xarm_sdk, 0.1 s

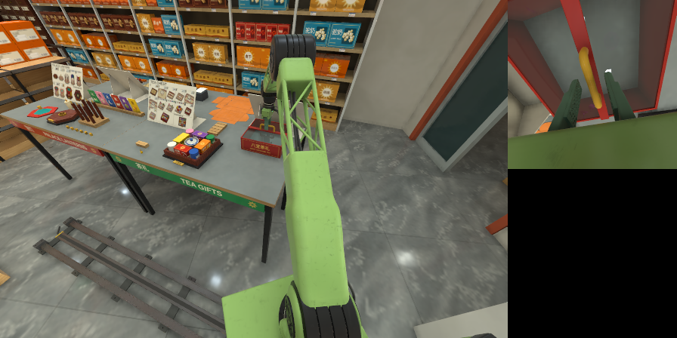R 1003 -200 115, -1 0 -100, -79 61 1, 40. Base. Head -16 43. Camera 19 172 746, 70 -20 -69, -28 -96 0
arm.set_servo_cartesian([1002.9, -200.3, 115.3, 179.6, -0.2, -127.6])
arm.set_gripper_position(327)
base.move(0.0, 0.0, 0.0)
head.move(-16.0, 43.4)

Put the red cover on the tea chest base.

arm.set_servo_cartesian([1003.0, -200.3, 115.0, 179.6, -0.2, -127.5])
arm.set_gripper_position(0)
base.move(0.1, 0.0, 0.0)
